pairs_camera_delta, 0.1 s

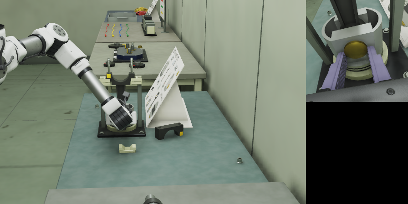R -124 63 1702, -6 3 100, 100 -2 7, 34. Base. Camera 641, 0 -95 -30

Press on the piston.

position x=+0 y=+0 z=-1 grip=+15 | base forward=+0 left=+0 turn_left=+0.0
